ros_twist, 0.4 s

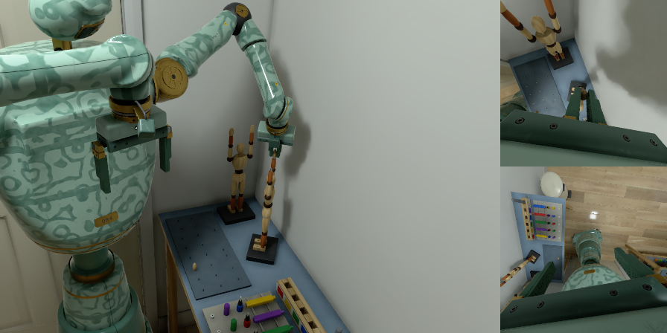R 348 -18 645, 0 1 -100, 0 -100 -1, 110. L 129 595 394, -23 30 -92, 79 61 0, 12. Base. Camera 965 -336 1080, -61 60 -51, 67 74 7

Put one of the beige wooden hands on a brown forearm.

right_twist: {linear: {x: 0.000, y: 0.000, z: 0.000}, angular: {x: 0.00, y: 0.00, z: 0.00}}
right_gripper: {position: 0.110}
left_twist: {linear: {x: 0.001, y: 0.000, z: -0.006}, angular: {x: 0.00, y: 0.00, z: 0.00}}
left_gripper: {position: 0.000}
cmd_vel: {linear: {x: 0.000, y: 0.000}, angular: {z: 0.000}}
